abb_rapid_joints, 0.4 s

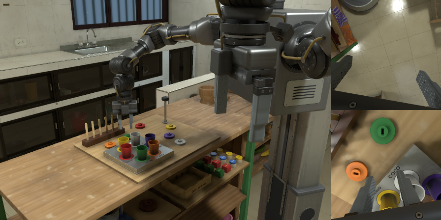R joints 77 64 -107 96 -63 -8 38, 435 -486 108, 0 0 -100, -99 13 0, 37. L joints -11 136 19 124 -63 38 145, 381 422 491, 0 0 -100, 0 100 0, 110. Torso joints 930. Base. Camera 618 836 677, -26 -90 -35, -96 27 0
T_ROB_R: MoveAbsJ [77.2,63.9,-106.5,95.8,-62.6,-8.3,38.2], vmax, fine, tool0;
T_ROB_R: g_MoveTo 36.9;
T_ROB_L: MoveAbsJ [-10.7,136.1,18.5,123.6,-63.1,37.8,145.2], vmax, fine, tool0;
T_ROB_L: g_MoveTo 110.0;
Set_torso [929.8];
Set_base [0.0,0.0,0.0];

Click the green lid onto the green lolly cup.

T_ROB_R: MoveAbsJ [71.4,67.1,-108.0,85.4,-54.4,-4.6,25.6], vmax, fine, tool0;
T_ROB_L: MoveAbsJ [-11.3,135.8,18.5,123.9,-62.8,37.0,145.5], vmax, fine, tool0;
Set_torso [934.3];
Set_base [0.3,0.0,0.0];
